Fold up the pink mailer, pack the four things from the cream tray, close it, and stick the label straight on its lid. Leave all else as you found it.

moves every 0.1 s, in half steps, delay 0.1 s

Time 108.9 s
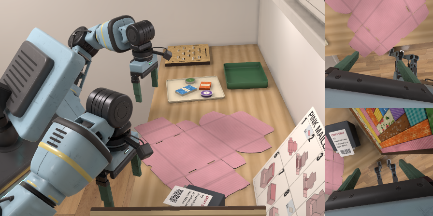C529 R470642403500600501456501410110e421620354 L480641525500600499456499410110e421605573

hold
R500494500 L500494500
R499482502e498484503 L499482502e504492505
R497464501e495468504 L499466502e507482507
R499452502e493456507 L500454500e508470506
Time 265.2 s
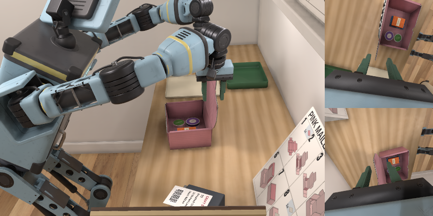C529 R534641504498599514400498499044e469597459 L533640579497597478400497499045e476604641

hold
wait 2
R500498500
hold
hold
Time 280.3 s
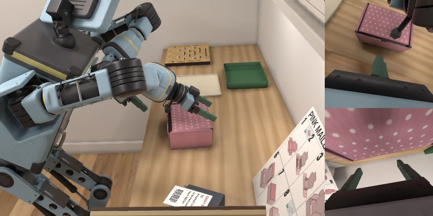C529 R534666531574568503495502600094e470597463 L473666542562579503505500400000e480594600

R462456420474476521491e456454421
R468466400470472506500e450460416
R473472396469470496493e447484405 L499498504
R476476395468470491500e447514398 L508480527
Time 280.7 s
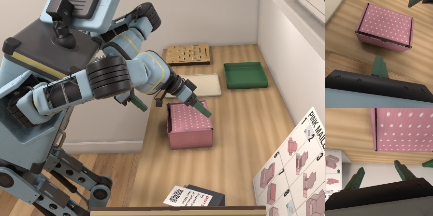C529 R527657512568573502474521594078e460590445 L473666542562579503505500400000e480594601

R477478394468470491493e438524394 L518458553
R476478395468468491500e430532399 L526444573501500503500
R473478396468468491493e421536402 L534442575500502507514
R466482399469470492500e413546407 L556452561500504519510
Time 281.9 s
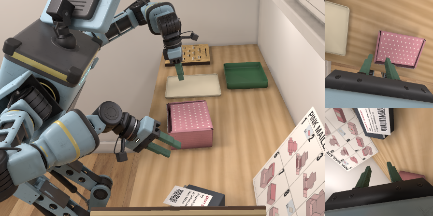C529 R496654451579560508440575529039e392625399 L513646567512599499494500400036e475597639

R431514419473474494494 L511498502
R434516423474472492500
R436516426474474492496
R445512438477478495500
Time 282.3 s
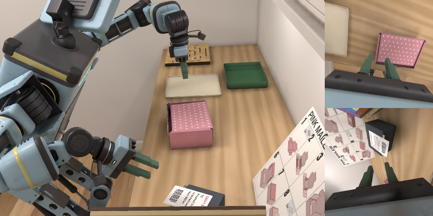C529 R481657434581557512442581502029e364636405 L514646567510599499493500400036e476598638

R458508451482482495500e439516531
R477506473489490498500
hold
R500502500
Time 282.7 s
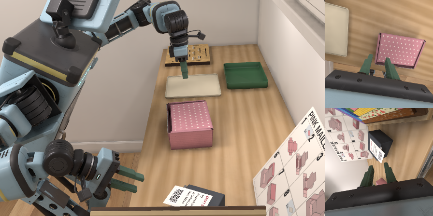C529 R475658427581557514444582491029e355638410 L515646567510599499493500400036e476597638

hold
hold
R515522503502500489500
R528546504504500476500
R536558504505500470500e506530506
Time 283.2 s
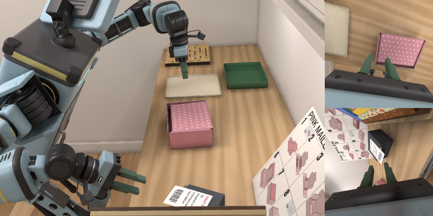C529 R478663428585550514451587492029e355639410 L515646567510599499493500400036e476597638

R539558506505500467500
R549548509504500472500
R557534511504500479500e548538489
R553520511502500487500e549524487
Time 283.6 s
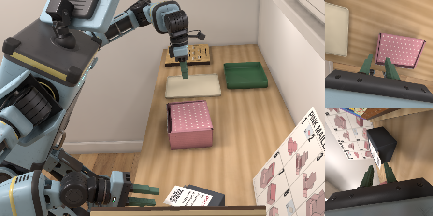C529 R489673429594531516469595495029e362648409 L514646567510599499493500400036e476597638

R541512508501500491500e539504485
R524504504e528492487
hold
hold
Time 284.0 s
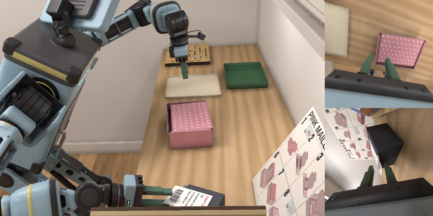C529 R494675431595528516473596495029e368648407 L515646567510599499493500400036e476597638

R500502500500500500470
hold
hold
hold
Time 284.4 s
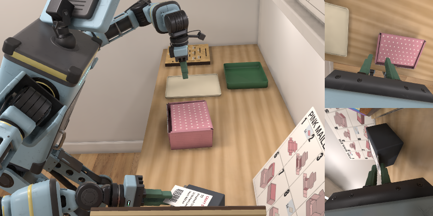C529 R494675431595527516473596495002e368648407 L515646567510599499493500400036e476597638

hold
hold
R493498503499500504500
R486492507499500509500
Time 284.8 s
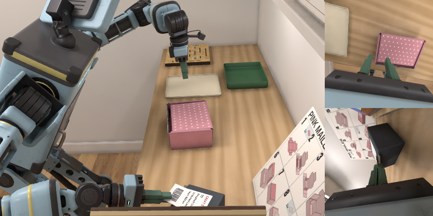C529 R494675431595527516474596495001e368648407 L515646567510599499493500400036e476597638

R474486514497500515500
R467478517496500517500
R465460520497500519500
R466442523497500519500
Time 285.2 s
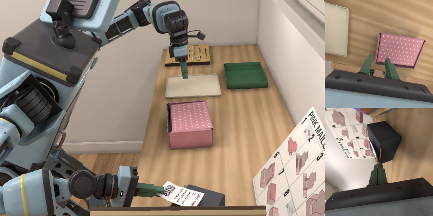C529 R488669434591539515462592494000e364638406 L514646567510599499493500400036e476597638

R480428534496496517500
R498424547497494512500
R524444569498490506500
R543472588499486504500
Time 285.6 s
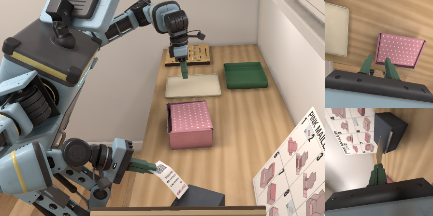C529 R487655444586547518454588490000e369631403 L514646567510599499493500400036e476597638

R553488597501484503500
R552492599499484502500
R550492598499484502500
R550492598500484500500
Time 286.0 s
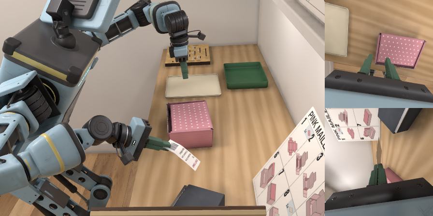C529 R498653465582549528454587484000e395623399 L515646567510599499493500400036e476597638

R546496600500484500500e620458514 Le500500500
R540498603501484498500e613462522
R529500605503484495500e606478532
R517508609506484492500e596494532
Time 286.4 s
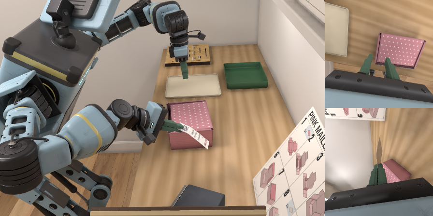C529 R507652488579548538457588479000e420616404 L515646567510599499493500400036e476597638

R505508611509486487500e590510538 Le500500500
R499510607509486487500e583522541
R495510588508488488500e565534536
R496508564507492490500e543558526
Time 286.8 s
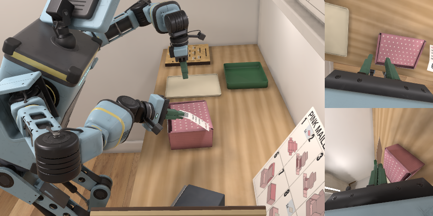C529 R508655510578539548467592480000e438620412 L515646567510599499493500400036e476597638

R495504554506492492500e527588520
R495506552504492493500e520612528
R497506551503494492500e515624536
R499508552503494492500e507632548
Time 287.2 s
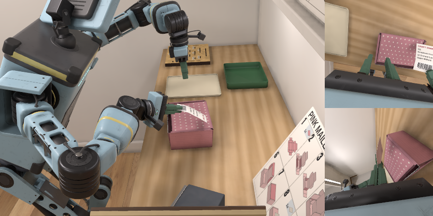C529 R507656521578533554473594482000e443642418 L515646567510599499493500400036e476597638

R498508554506494492500e498638561
R495506554506494492500e487644578
R496508557506494492500e473650599
R498508554504494493500e463636607
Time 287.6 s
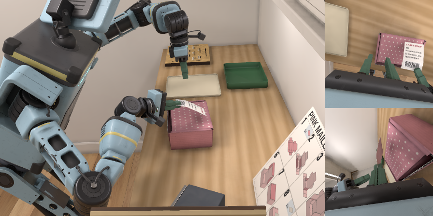C529 R506657534576527559479596484000e441672434 L515646567510599499493500400036e476597638

R498506532503496495500e471582572
Re488530526
hold
hold
